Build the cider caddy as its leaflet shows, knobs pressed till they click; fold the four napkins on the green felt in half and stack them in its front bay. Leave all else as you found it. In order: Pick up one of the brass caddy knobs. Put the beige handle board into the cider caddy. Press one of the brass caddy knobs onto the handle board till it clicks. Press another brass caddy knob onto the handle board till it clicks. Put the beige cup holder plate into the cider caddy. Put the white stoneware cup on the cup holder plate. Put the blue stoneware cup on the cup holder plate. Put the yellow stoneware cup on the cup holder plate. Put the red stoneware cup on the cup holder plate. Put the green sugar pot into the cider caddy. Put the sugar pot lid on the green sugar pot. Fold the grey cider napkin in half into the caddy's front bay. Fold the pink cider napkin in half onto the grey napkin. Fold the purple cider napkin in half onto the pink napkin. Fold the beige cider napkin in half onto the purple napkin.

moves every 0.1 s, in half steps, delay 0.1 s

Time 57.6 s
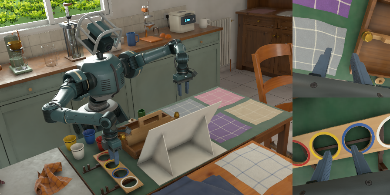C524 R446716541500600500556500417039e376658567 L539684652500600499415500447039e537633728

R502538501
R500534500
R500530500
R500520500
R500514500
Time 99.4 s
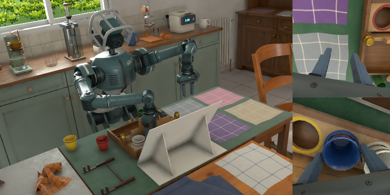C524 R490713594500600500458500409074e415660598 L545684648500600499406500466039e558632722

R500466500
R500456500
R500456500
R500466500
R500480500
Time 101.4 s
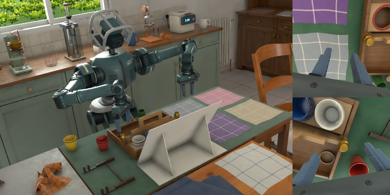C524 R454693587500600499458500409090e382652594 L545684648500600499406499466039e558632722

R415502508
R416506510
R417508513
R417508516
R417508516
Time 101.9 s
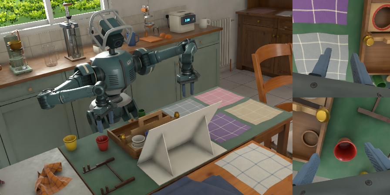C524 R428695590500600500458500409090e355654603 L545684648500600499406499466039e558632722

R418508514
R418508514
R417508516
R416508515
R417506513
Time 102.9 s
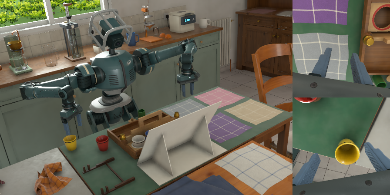C524 R384701598500600500458500409090e321653638 L545684648500600499406499466039e558633722

R465538507
R478534504
R487524502
hold
R498502499
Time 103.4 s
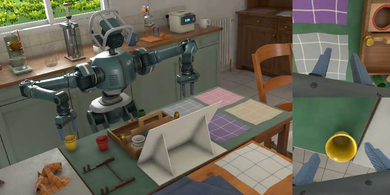C524 R379708599500600500458500409090e318653644 L545684648500600499406500466039e558632722

hold
hold
R499504502
R499510502
R499516502
R499522502
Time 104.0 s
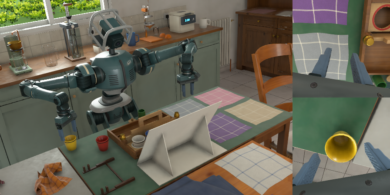C524 R378709599500600500458500409090e318652645 L545684648500600499406500466039e558632722

R499526502
R499526502
R497520501
R499512502
hold
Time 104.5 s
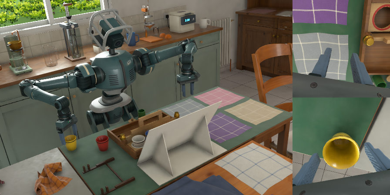C524 R378715600500600500458500409090e318652645 L545684648500600499406500466039e558632722

hold
R501500498
hold
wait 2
R500500500500500500497
hold
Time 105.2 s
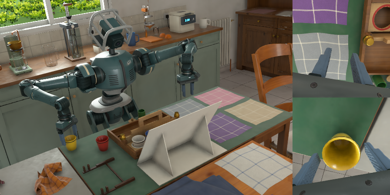C524 R378716600500600500458500409089e318652645 L545684648500600499406500466039e558632722

R500500500500500500497
hold
R500500500500500500497
hold
R500500500500500500497
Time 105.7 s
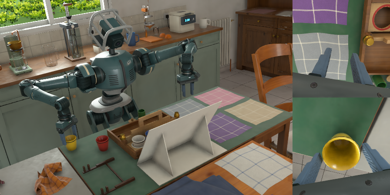C524 R378716600500600500458500409081e318652645 L545684648500600499406500466039e558632722

hold
R500500500500500500497
hold
R500500500500500500497
hold
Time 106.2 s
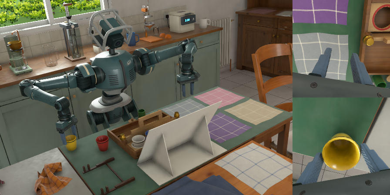C524 R378716600500600500458500409072e318652645 L545684648500600499406500466039e558632722

R500500500500500500497
hold
R500500500500500500497
hold
R500500500500500500497
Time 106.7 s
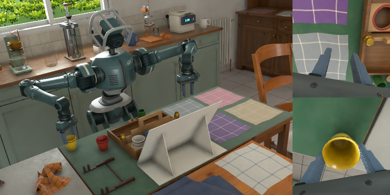C524 R378716600500600500458500409064e318652645 L545684648500600499406500466039e558632722

hold
R500500500500500500497
hold
R500500500500500500497
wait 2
R500492500
R500482500
R503468499500500500497
R505454498
R514440494
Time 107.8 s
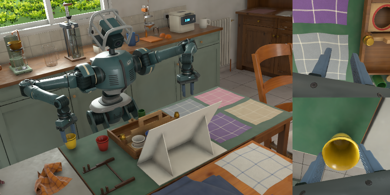C524 R378712600500600500458500409064e318652645 L545684648500600499406500466039e558632722

R525432491
R539434486
R549440483
R565458480
R578478480
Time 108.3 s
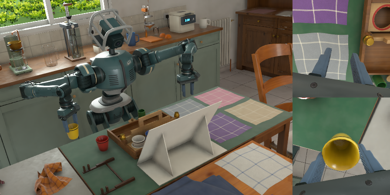C524 R386695597500600500458500409064e323653635 L545684648500600499406500466039e558632722

R585490479
R588496478
R588496478e570498430 Le500500500
R588496478e572492438
R586494477e574496444
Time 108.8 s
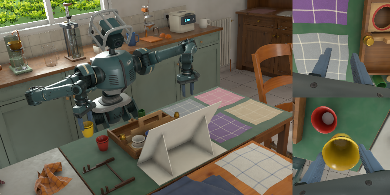C524 R409692591500600500458500409064e340654613 L545684648500600499406500466039e558632722

R588496478e579500448
R588496478e582498455
R587496480e580492463
R587496480e582492468
R588494483e586494473
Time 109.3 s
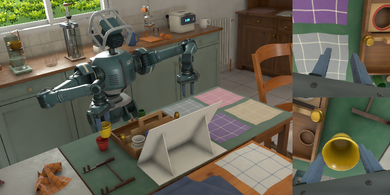C524 R435690584500600500458500409064e366652598 L545684648500600499406500466039e558633722

R588496487
R588500491
R589500494
R590500497
R588502505
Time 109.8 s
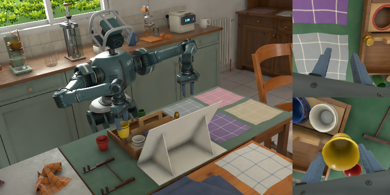C524 R460690581500600500458500409064e390651594 L545684648500600499406500466039e558633722

R585502515
R580502528
R578502541
R574504548
R573504549
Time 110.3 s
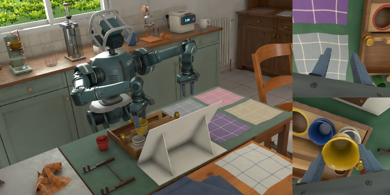C524 R480691587500600500458500409064e407650596 L545684648500600499406500466039e558633722

R574504552
R574504552
R565510548
R556518540
R541530530
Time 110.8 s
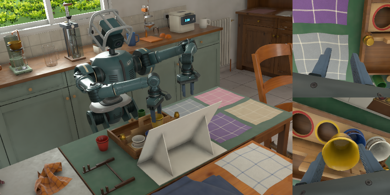C524 R501693601500600500458500409064e428650604 L545684648500600499406500466039e558633722

R527536518
R513532509
R506522505
R503510504
hold
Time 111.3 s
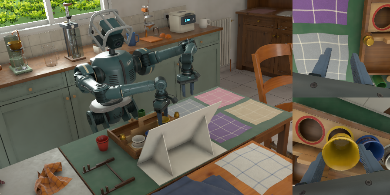C524 R507701605500600500458500409064e432653606 L545684648500600499406500466039e558633722

hold
hold
R500504500
R499510502
R501518503
R501524503
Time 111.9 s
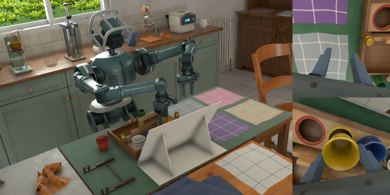C524 R507702606500600500458500409064e432654606 L545684648500600499406500466039e558633722

R499530502
R500530500
R500530500
R500526500
R500520500
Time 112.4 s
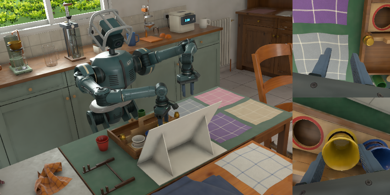C524 R507711606500600500458500409064e432659606 L545684648500600499406500466039e558633722

R500514500
R500508500
R500504500
hold
hold
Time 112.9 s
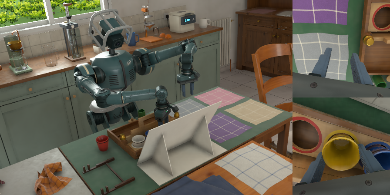C524 R507713606500600500458500409064e432660606 L545684648500600499406500466039e558633722

hold
hold
R500502500
R500500500
R500498500500500500510
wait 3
R500492500
R500480500
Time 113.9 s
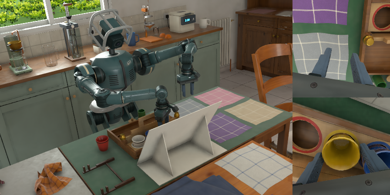C524 R507713606500600500458500409074e432659606 L545684648500600499406500466039e558633722

R500468500
R500456500
R500456500
R500466500
R500478500
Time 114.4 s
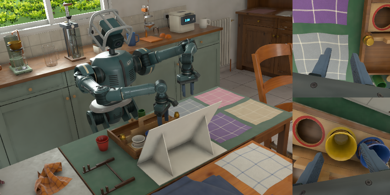C524 R507703606500600500458500409074e432654606 L545684648500600499406500466039e558633722

hold
hold
hold
hold
R494498495 L501500503500496500500
R484494487500500500506 L502500505500490500500
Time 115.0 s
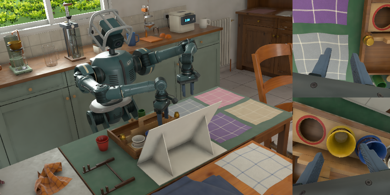C524 R507701606500600500458500409074e431654605 L545684648500600499406500465039e558633723

R469488477 L502502510500480500500
R456484468500500500509 L504502513500472500503
R446480461 L505502516500468500500
R442478459500500500504 L505502516500468500503
R440480460 L505500516500468500500
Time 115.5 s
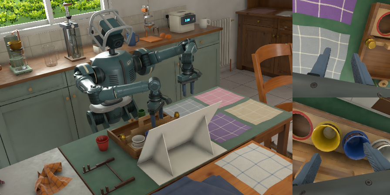C524 R496697598500600500458500409089e419652599 L546684651500600499417499445044e559633726

R439484462 L505500516500466500500
R435488464 L505502516500466500500
R433492468 L505502516500466500500
R432496469 L503502515500466500500
R431500473 L502502517502468501503
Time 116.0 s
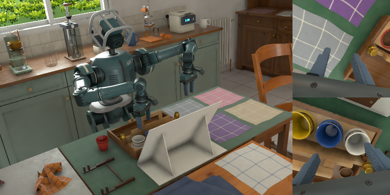C524 R478693588501600500458500409089e402652595 L547685655500600499438499421044e560634731

R430502482 L504502518502468501500e501496516
R429504493 L505502516501468498500e501496516
R427506502 L505502516501466498500e500496518
R427508507 L505502516500466500503
R427508510 L505502516500468500500
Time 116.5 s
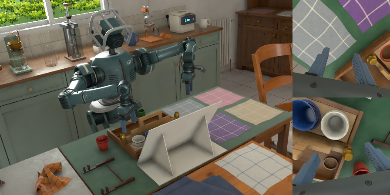C524 R461694585501600500458500409089e387653594 L549685660500600500463500407047e560633734

R426508511 L505502516500468500500
R425508510 L505502516500466500500
R426508511 L505502516500468500500
R429510511 L505502516500468500500
R434514511 L505502516500466500504
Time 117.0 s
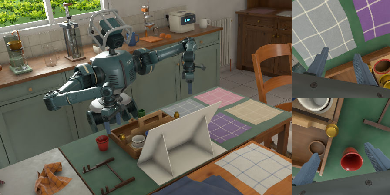C524 R440697588501600500458500409089e366655598 L550686664500600500493500400050e560634739

R441522510 L504502518500466500500
R452530509 L504502518500468500500
R466536509 L505502516503470499500
R475538509 L504502513503470499500e498496512
R481530506 L503500511500478500500e497494510
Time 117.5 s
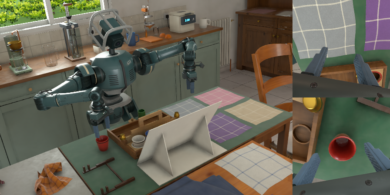C524 R426703591500600500458500409089e352657604 L551686669500600500524500403054e560635744

R488518505 L502500505500486500500
R496508503 L501500503
L500500500500498500500
L500500500
hold
hold
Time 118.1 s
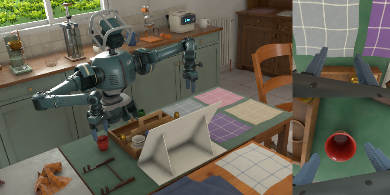C524 R423708592500600500458500409089e349658606 L552686670500600500536500407054e560635745

R500504500
R500508500
R500516500
R499524502
R499528502
R499526502
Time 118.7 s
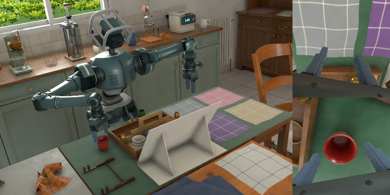C524 R423711592500600500458500409089e349658606 L552686670500600500536500407054e560635745

R500518500
R502512501
hold
R500502500
hold
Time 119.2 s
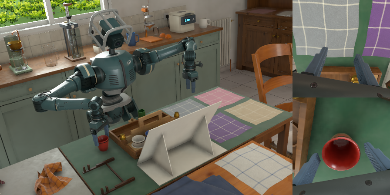C524 R423716593500600500458500409089e349660606 L552686670500600500536500407054e560635745

hold
R500500500500500500497
hold
R500500500500500500497
hold
R500500500500500500497
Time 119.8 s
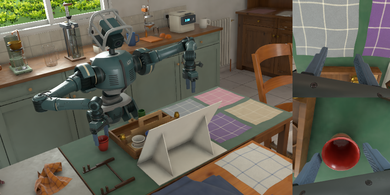C524 R423716593500600500458500409083e349660606 L552686670500600500536500407054e560635745

hold
R500498500500500500497
hold
R500500500500500500497
hold
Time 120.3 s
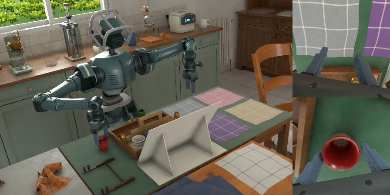C524 R423716593500600500458500409077e349660606 L552686670500600500536500407054e560635745

R500500500500500500497
R500500500
R500500500500500500497
hold
R500500500500500500497
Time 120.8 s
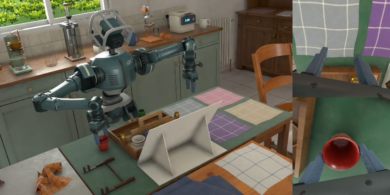C524 R423716593500600500458500409068e349660606 L552686670500600500536500407054e560635745

hold
R500500500500500500497
hold
R500500500500500500497
hold
R500500500500500500497
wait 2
R500492500
R500484500
R501468498500500500497
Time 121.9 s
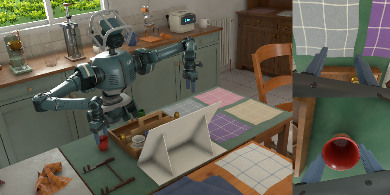C524 R423715593500600500458500409064e349660606 L552686670500600500536500407054e560635745

R503452499
R506436497
R510426494e517476489
R520426488e527476483
R532434483e540478480
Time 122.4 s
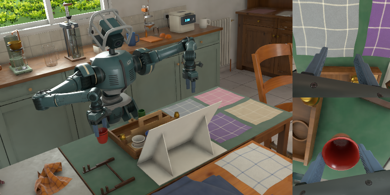C524 R425699591500600500458500409064e352655604 L552686670500600500536500407054e560635745

R552456478
R568476470
R578488466
R582492468
R584496476
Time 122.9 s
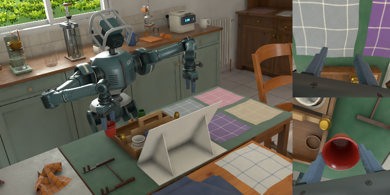C524 R442690584500600500458500409064e372652596 L552686670500600500536500407054e560635745

R587498484
R590500492
R589502499
R588504508
R586504517
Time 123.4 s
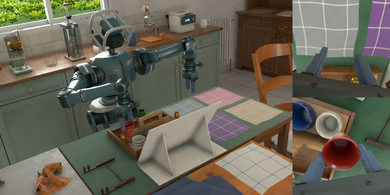C524 R463690581500600500458500409064e391651594 L552686670500600500536500407054e560635745

R580502533
R576502544
R575502550
R574502552
R574502552
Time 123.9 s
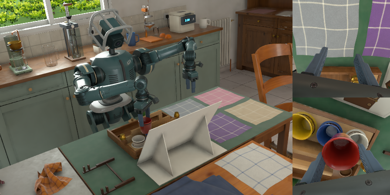C524 R485691590500600500458500409064e412650597 L552686670500600500536500407054e560635745

R575502550
R575502550
R574502552
R574502552
R573504551
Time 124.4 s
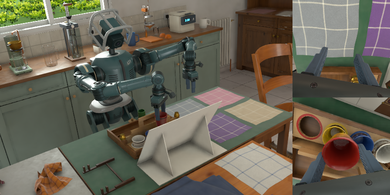C524 R506692604500600500458500409064e432649606 L552686670500600500536500407054e560635745

R565508548
R556516540
R539528529
R524538519
R512532511
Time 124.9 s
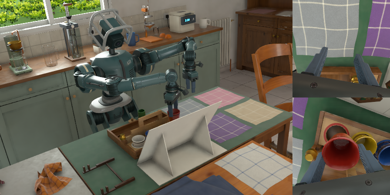C524 R523697616500600500458500409064e448651619 L552686670500600500536500407054e560635745

R506522505
R504510502
hold
hold
hold
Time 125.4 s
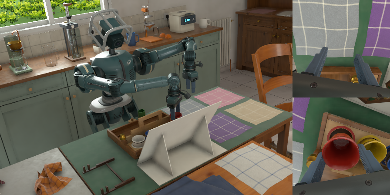C524 R524701617500600500458500409064e449652620 L552686670500600500536500407054e560635745

R500504500
R499510502
R499518502
R500524500
R500530500
R498532499
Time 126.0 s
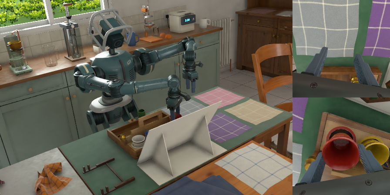C524 R524706618500600500458500409064e449655620 L552686670500600500536500407054e560635745

R498528499
R500526500
R500520500
R500514500
R500508500
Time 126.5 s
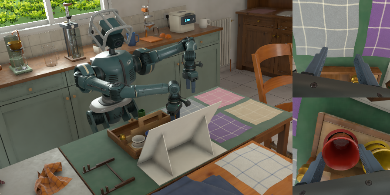C524 R524712618500600500458500409064e448658620 L552686670500600500536500407054e560635745

R500504500
hold
R502504501
hold
hold
R500502500
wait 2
R500500500
R500498500500500500510
hold
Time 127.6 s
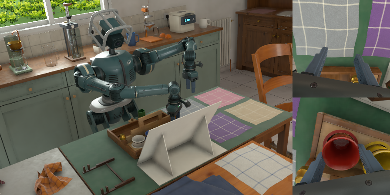C524 R524713618500600500458500409064e449659620 L552686670500600500536500407054e560635745

hold
hold
R500492500
R500480500
R502468501
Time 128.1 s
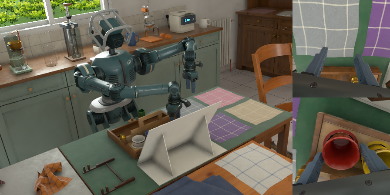C524 R524712618500600500458500409074e448658620 L552686670500600500536500407054e560635745

R500456500
R500454500
R500464500
R500480500
R500492500
